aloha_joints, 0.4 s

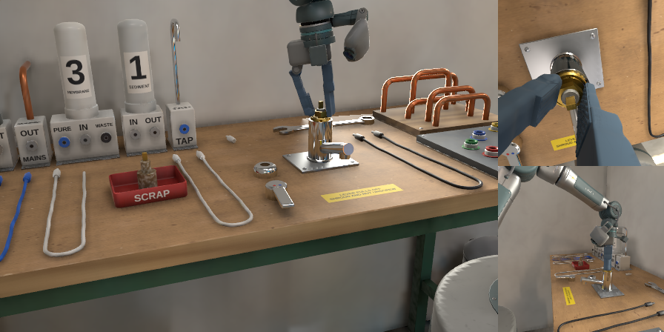R joints -19 22 94 -7 69 -137, 531 148 113, -6 -14 -99, -35 -93 15, 23. Torso joints 69. Camera -399 479 360, 92 -16 -35, -19 -98 -3
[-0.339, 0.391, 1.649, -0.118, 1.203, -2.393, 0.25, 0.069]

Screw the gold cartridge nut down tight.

[-0.337, 0.393, 1.647, -0.106, 1.209, -2.240, 0.01, 0.068]
